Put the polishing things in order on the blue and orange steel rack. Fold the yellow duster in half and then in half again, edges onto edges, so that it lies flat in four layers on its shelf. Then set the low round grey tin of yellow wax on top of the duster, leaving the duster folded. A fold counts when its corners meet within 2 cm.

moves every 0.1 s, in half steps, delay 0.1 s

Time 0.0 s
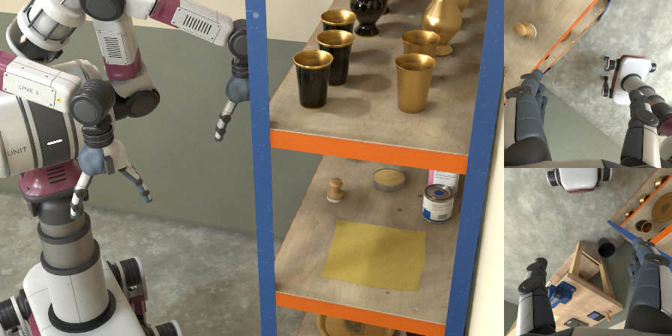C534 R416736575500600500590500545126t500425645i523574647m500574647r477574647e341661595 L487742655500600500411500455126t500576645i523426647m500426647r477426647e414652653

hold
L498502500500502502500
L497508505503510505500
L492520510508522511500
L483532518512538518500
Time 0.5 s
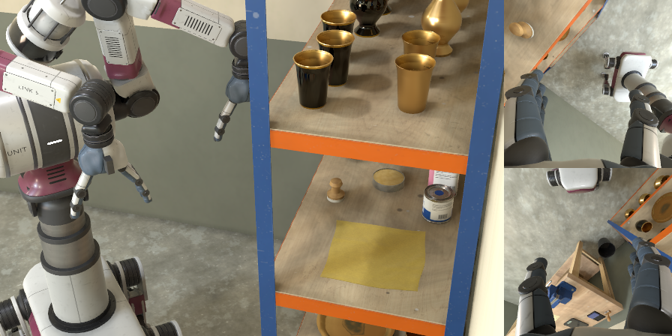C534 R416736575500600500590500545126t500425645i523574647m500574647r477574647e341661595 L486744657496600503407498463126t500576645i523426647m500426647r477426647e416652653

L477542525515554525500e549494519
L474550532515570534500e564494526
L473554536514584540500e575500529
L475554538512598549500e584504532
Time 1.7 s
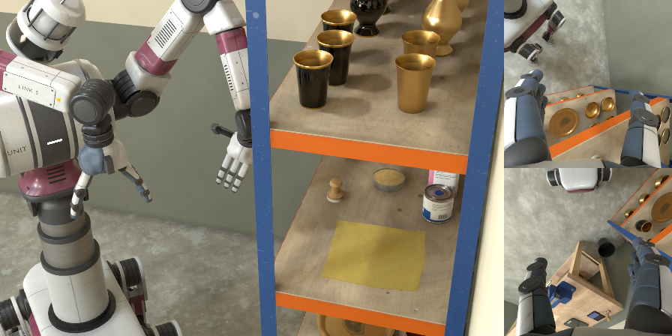C534 R416736575500600500590500545126t500425645i523574647m500574647r477574647e341661595 L483779667488583554570468564126t500576645i523426647m500426647r477426647e472666679

L543550420466632533500e574570560
L540538408466626521500e565572560
L539524400466614511500e556574556
L537510401468602502500e545572552
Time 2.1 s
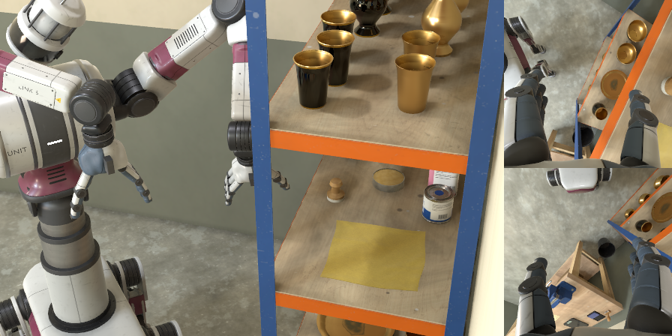C534 R416736575500600500590500545126t500425645i523574647m500574647r477574647e341661595 L492788647513594531598491484126t500576645i523426647m500426647r477426647e487682691

L536498407470588494500e536568548
L532486418473572487500e527558543
L529480431476558484500e522552536
L524480446483544485500e516544529
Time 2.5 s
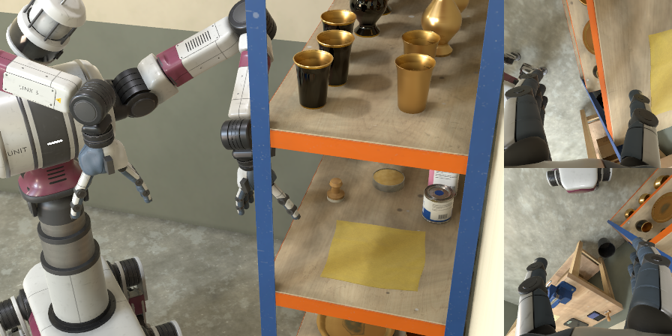C534 R416736575500600500590500545126t500425645i523574647m500574647r477574647e341661595 L500786629529596500574478437126t500576645i523426647m500426647r477426647e493695700

L519484461487532488500e510534520
L512490477492518491500e507522513
L504494491495508495500
hold
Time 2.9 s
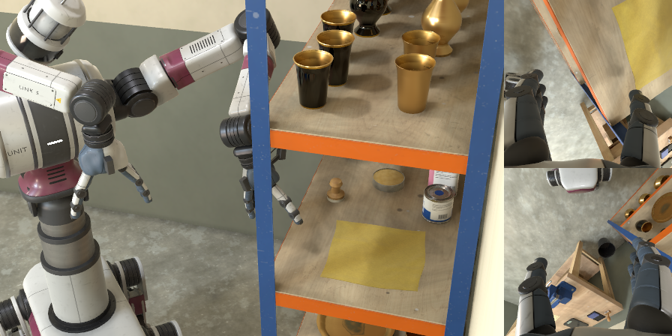C534 R416736575500600500590500545126t500425645i523574647m500574647r477574647e341661595 L503783623534593489561469427126t500576645i523426647m500426647r477426647e495700703

L500500500500500500500
hold
hold
Le507524507
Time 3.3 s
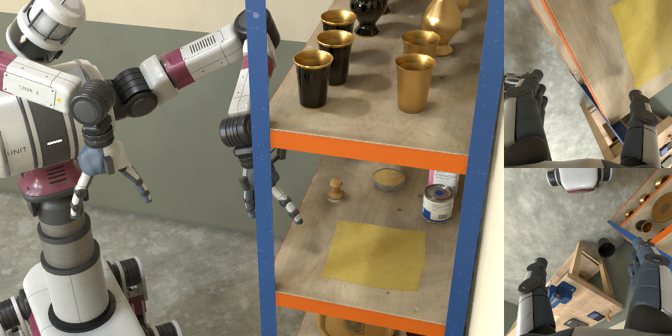C534 R416736575500600500590500545126t500425645i523574647m500574647r477574647e341661595 L503783623534593489561469427126t500576645i523426647m500426647r477426647e495700703

Le515554515
Le518568517
Le515566513
Le510554508
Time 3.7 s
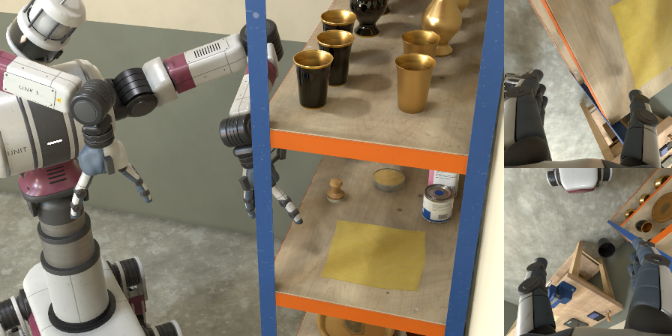C534 R416736575500600500590500545126t500425645i523574647m500574647r477574647e341661595 L503783623534594489561469427126t500576645i523426647m500426647r477426647e498713706

Le507546505
Le506536507
Le504530501
Le504528501
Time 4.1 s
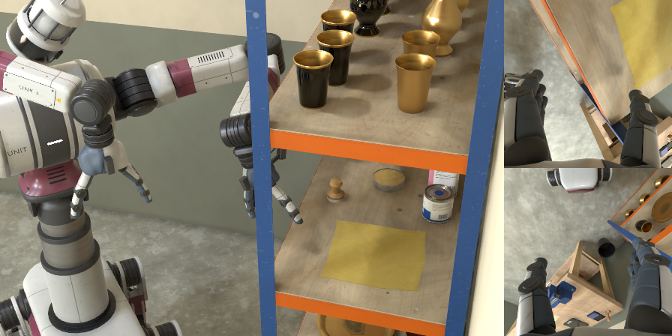C534 R416736575500600500590500545126t500425645i523574647m500574647r477574647e341661595 L503783623534593489561469427126t500576645i523426647m500426647r477426647e499721707

Re502500500 Le502526502
Le504520501
Re500500500 Le500520502
L500500502
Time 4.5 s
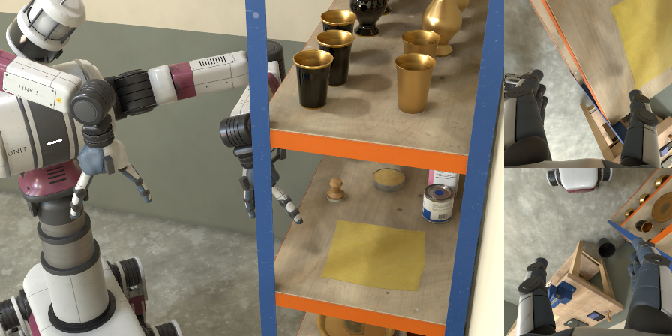C534 R416736575500600500590500545126t500425645i523574647m500574647r477574647e341661595 L503783623534593489561469427126t500576645i523426647m500426647r477426647e500726707

Le502518500
Re500500500 Le502520500
hold
hold
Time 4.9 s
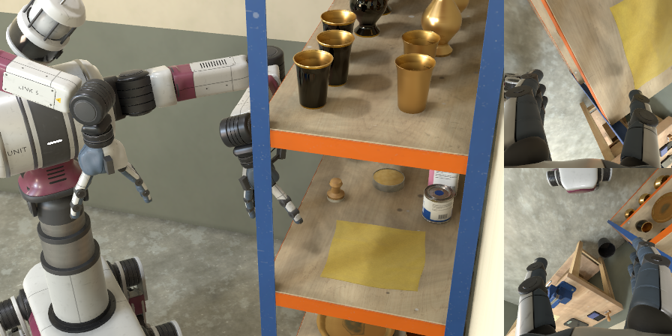C534 R416736575500600500590500545126t500425645i523574647m500574647r477574647e341661595 L503783623534594489562469427126t500576645i523426647m500426647r477426647e500729707

hold
hold
L521500494501494504500t500495500i500505500m500505500r500505500
L544500487500486510500t500488500i500512500m500512500r500512500
L569498480501478514500t500488500i500512500m500512500r500512500
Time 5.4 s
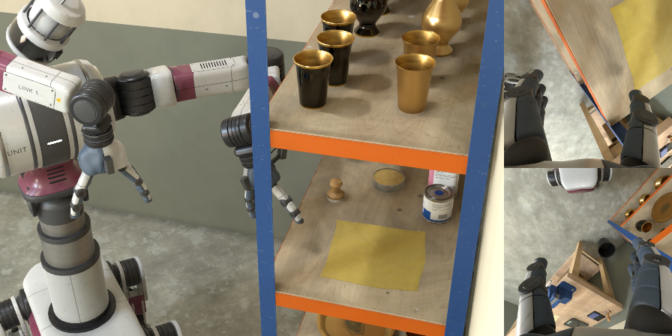C534 R416736575500600500590500545126t500425645i523574647m500574647r477574647e341661595 L506783622532594490564471429126t500573645i523429647m500429647r477429647e500729706

L585496475501474516500t500490500i500511500m500511500r500511500
L596496472500470520500t500493500i500511500m500511500r500511500
L604498471500468520500t500494500i500511500m500511500r500511500
L606498470500468520500t500494500i500510500m500511500r500511500e508500427
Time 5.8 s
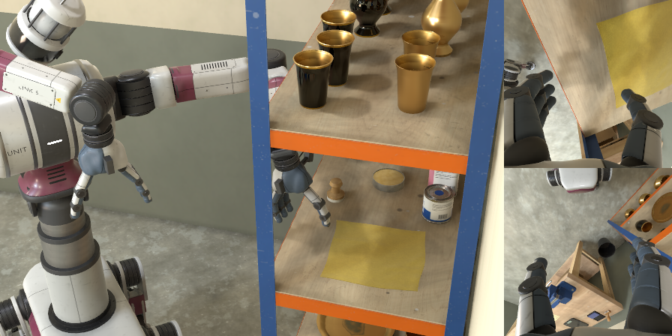C534 R416736575500600500590500545126t500425645i523574647m500574647r477574647e341661595 L527782616518598497583483446097t500561646i523445647m500445647r477445647e502726696

L604496469500468520500t500493500i500504500m500504500r500504500e505500415
L598498472500470518500t500492499i500504500m500504500r500504500
L589496476501472514500i500499500m500499500r500499500
L569498480500478510500t500499500i500503500m500503500r500503500
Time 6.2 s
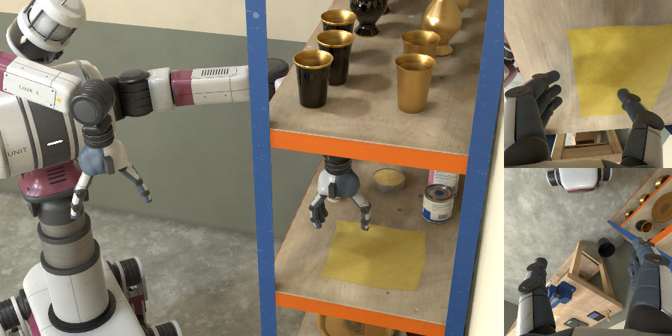C534 R416736575500600500590500545126t500425645i523574647m500574647r477574647e340661595 L548782610503600500594497466084t500553645i523451647m500451647r477451647e502726676

L548500486500484508500t500500499i500501500m500501500r500501500
L525500493t500499500
Lt500492500i500504500m500504500r500504500
Lt500497500i500501500m500501500r500501500
